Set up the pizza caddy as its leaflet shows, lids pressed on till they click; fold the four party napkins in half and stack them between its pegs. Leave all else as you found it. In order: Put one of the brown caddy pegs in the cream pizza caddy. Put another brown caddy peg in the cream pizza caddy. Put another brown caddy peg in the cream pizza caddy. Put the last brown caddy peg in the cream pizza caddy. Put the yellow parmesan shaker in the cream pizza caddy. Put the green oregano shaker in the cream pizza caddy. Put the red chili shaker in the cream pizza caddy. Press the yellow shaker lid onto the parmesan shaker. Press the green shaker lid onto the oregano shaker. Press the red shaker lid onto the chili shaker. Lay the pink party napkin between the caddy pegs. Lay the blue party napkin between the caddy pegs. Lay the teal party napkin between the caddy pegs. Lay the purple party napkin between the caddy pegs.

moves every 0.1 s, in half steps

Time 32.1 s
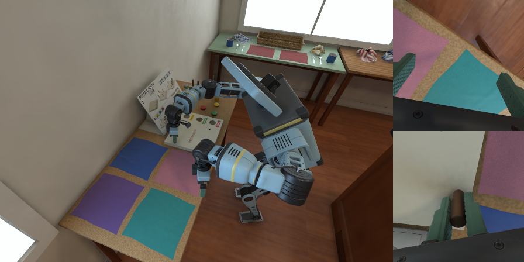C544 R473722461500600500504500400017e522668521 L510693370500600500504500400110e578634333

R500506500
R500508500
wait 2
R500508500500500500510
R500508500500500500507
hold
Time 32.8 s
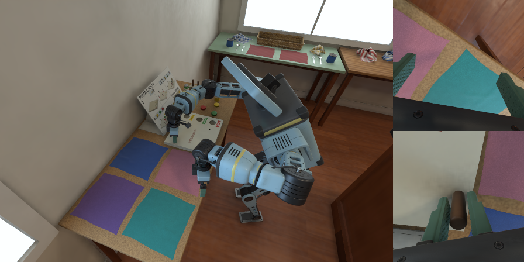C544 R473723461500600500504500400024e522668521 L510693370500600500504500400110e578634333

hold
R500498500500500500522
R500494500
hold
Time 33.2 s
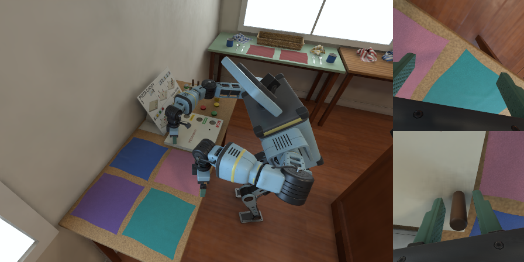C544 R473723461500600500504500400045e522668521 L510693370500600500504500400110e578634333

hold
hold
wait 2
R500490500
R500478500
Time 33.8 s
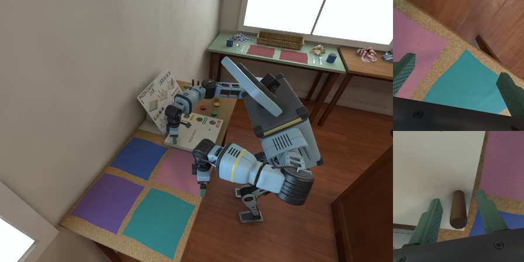C544 R473722461500600500504500400046e522668521 L510693370500600500504500400110e578634333

R500462500
R501448502
R502432509500502500500
R507426522500504500500
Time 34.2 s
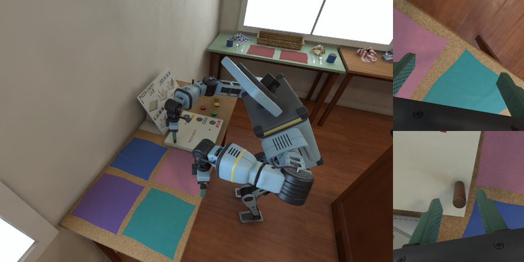C544 R473711462500600500504500400046e522662521 L510693370500600500504500400110e578634333

R515444551500506500500
R525472578499510498500
R529492593499512498500
R528498596500512500500
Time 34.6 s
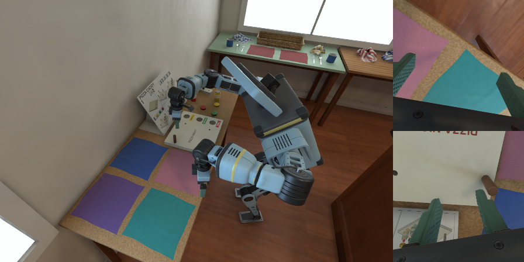C544 R478703477500600500497500400046e524658538 L510693370500600500504500400110e578634333

R530500595502512499500e524498594
R530500595500512497500e532494591
R530502595499510498500
R530502595499510498500
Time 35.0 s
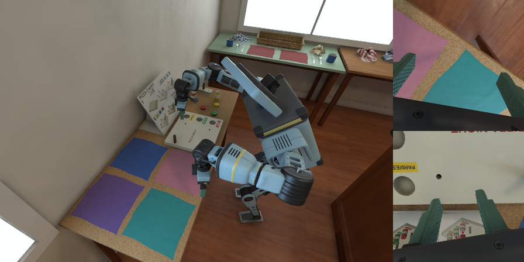C544 R484703498500600500488500401046e531658559 L510694370500600500504500400110e578634333

R530500595500512497500
R530500595502512499500
R530500595502512499500
R530500595499512498500
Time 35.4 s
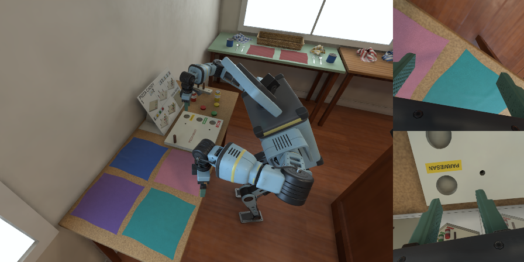C544 R490702519500600500479500402046e541660576 L510693370500600500504500400110e578634333

R529500593499512498500e559504563
R528500596502510499500
R528500596502510499500
R529500593500512500500
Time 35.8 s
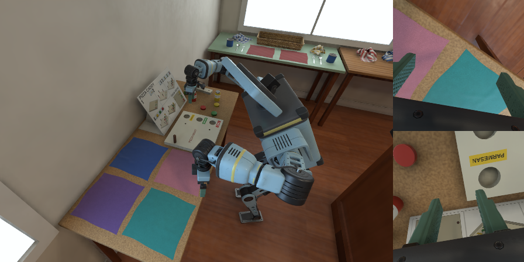C544 R497702541500600500471500404046e554662590 L510693370500600500504500400110e578634333

R529502593500512500500
R530500595502512499500
R528500596502512499500
R528500596500512500500
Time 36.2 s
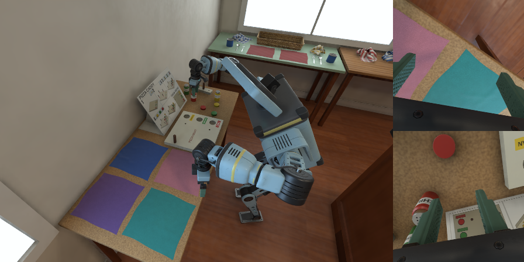C544 R503702562500600500462500407046e568666599 L510693370500600500504500400110e578634333

R530500595500512500500
R529500593500512500500e555508521
R530500595502510499500
R528500596502510499500
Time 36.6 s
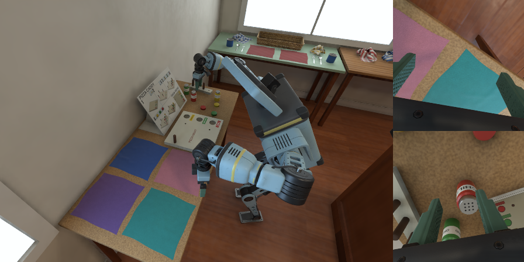C544 R509702583500600500454500411046e580669604 L510693370500600500504500400110e578634333

R528502596500512500500
R530502595500512500500
R530502595502512499500
R527504590502512499500
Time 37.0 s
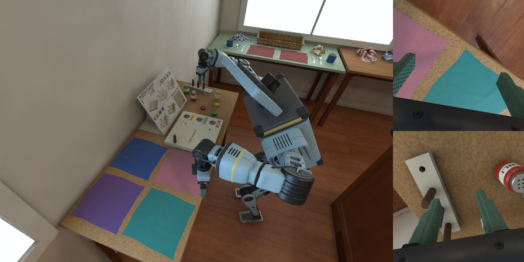C544 R516703604500600500446500416046e589671606 L510693370500600500504500400110e578634333

R523522575501510502500
R517542557501506502500
R511552532
R504554512502502499500
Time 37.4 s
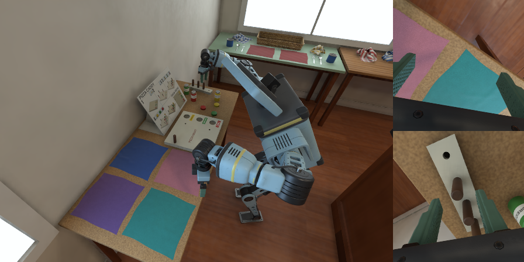C544 R519710617500600499442500418046e594673607 L510693370500600500504500400110e578634333

R501554502
R500550500
R500538500
R499526498
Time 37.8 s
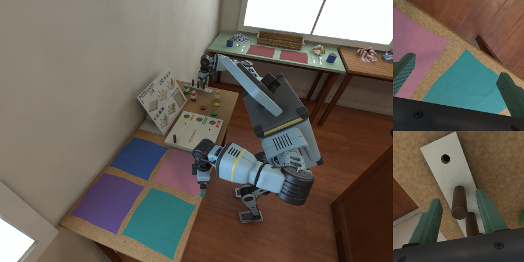C544 R519721617501600500442500419046e595675607 L510693370500600500504500400110e578634333

hold
R500502500
hold
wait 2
R500500500500500500460
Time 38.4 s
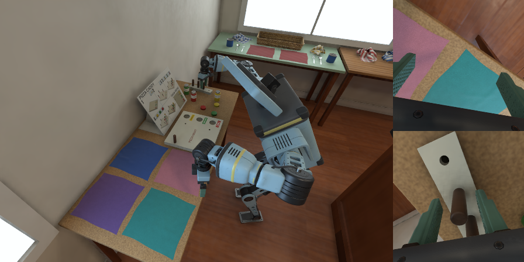C544 R519723617500600500442500419046e595675607 L510693370500600500504500400110e578634333

R500500500500500500460
R500500500500500500460
hold
hold
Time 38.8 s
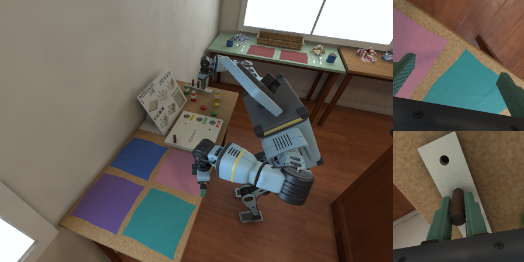C544 R519723617500600500442500419017e595675607 L510693370500600500504500400110e578634333

hold
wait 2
R500492500
R500482500
R500470500
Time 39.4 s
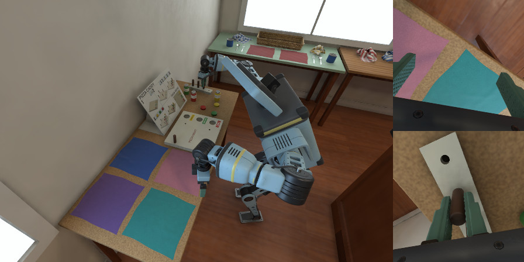C544 R519721617500600500442500419017e595675607 L510693370500600500504500400110e578634333

R499462498
R499448498
R499434496
R498430474500496500500
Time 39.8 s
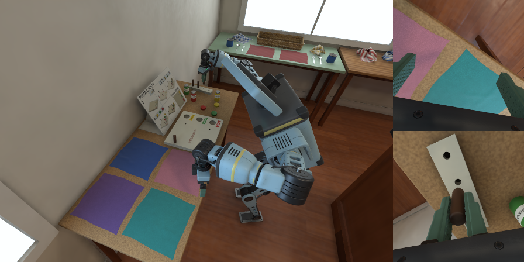C544 R519709617500600500442500419017e594673607 L510693370500600500504500400110e578634333

R496436448500494500500
R496460424499492498500
R494484405499490498500
R495498399500488500500
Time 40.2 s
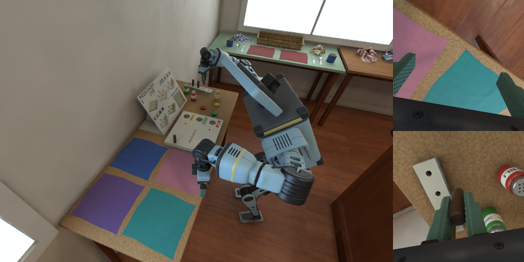C544 R518700598500600501448501415017e591672607 L510693370500600500504500400110e578634333

R495500399497488500500
R494500398497488500500e476488495 Le500502500
R494500398499488498500e471484494
R494498395500488500500e466484491
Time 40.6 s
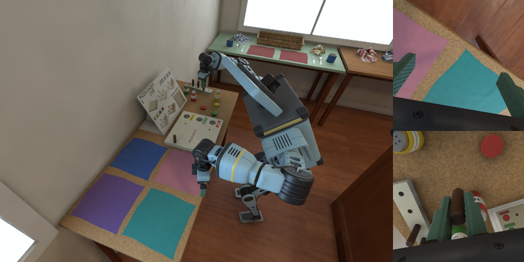C544 R518700576500600501456501410017e586670605 L510693370500600500504500400110e578634333

R496502396499490498500
R495500399497490500500
R495500399498488501500
R495500399498488501500
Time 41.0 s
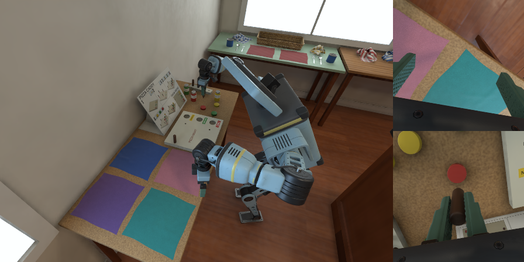C544 R517700556500600501462501407017e575667602 L510693370500600500504500400110e578634333

R495500399499488498500e437476469
R495500399499490498500e437474465
R494500398498490501500e435476459
R495500399498488501500e433480453
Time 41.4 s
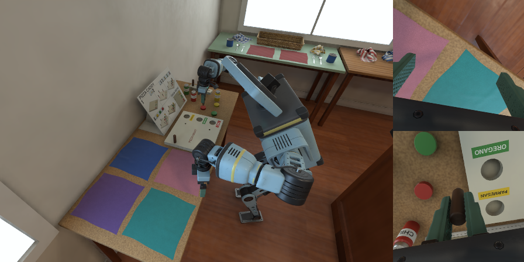C544 R516700531500600500472500404017e561661594 L510693370500600500504500400110e578634333

R495498399500488500500e432480448
R495500399500488500500e433476440
R495502399500490500500
R494500400498490501500
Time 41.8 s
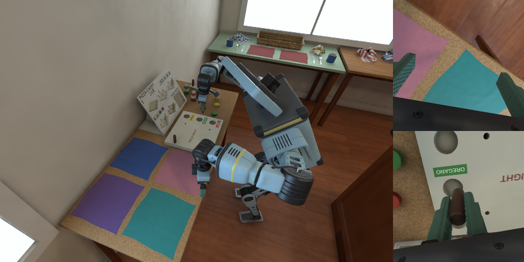C544 R515700508500600501480501402017e546657581 L510693370500600500504500400110e578634333

R494500400498488501500
R495500399500488500500e446484420
R495500399500488500500e451482414
R495500399498488501500e457486412
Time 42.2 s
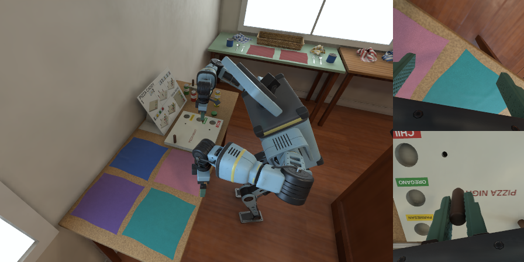C544 R514700489500600501488501401017e534653563 L510693370500600500504500400110e578634333

R495500399498490501500e463490413
R494500400498490501500e468494409
R494500400500488500500e474494407
R494502400500488500500
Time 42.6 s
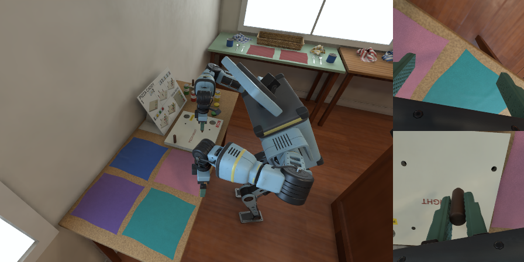C544 R513700463501600501498501400017e527651542 L510693370500600500504500400110e578634333

R494508405498490501500
R497526422498492501500
R497544442500494503500
R497554470498496501500
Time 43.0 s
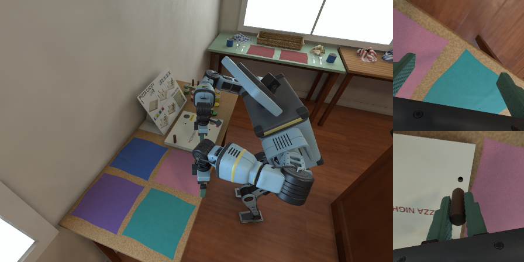C544 R513705449500600500503500400017e524654525 L510693370500600500504500400110e578634333

R500556493
R500542500
R501526502
R500514500
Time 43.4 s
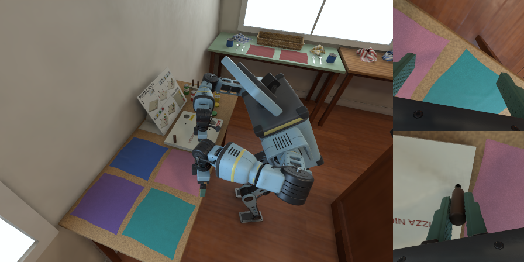C544 R513715447500600500504500400017e523660524 L510693370500600500504500400110e578634333

hold
hold
hold
R501504502
R501508502
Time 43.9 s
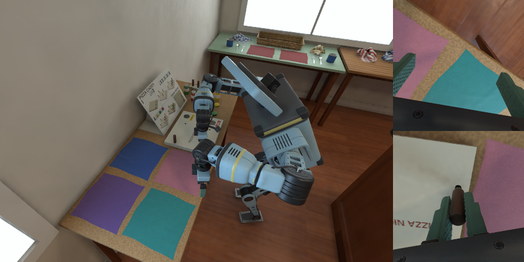C544 R513716448500600500504500400017e523660524 L510693370500600500504500400110e578634333

R498512501e500500500
R498510501e500496497
R500506500e500500500
hold
